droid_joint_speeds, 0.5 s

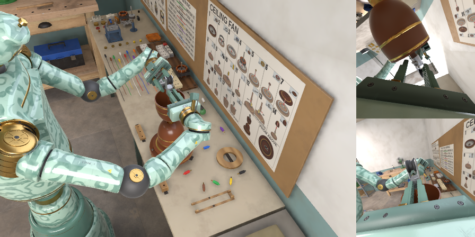R joints 69 28 -68 63 -42 74 -113, 556 -30 372, -7 100 2, 100 7 -1, 10. L joints 47 -7 11 70 121 -121 -71, 553 37 367, 0 -100 1, 72 1 69, 38. Torso joints 416. Base. Camera 250 -867 1103, 26 67 -70, 93 -37 -1

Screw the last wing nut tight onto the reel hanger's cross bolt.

[0.00, 0.00, 0.00, 0.00, 0.00, 0.00, 0.00, 1.00, -0.01, 0.24, -0.37, -0.01, 0.15, 0.37, 1.79, 0.65, -0.001, 0.000, 0.000, 0.000]
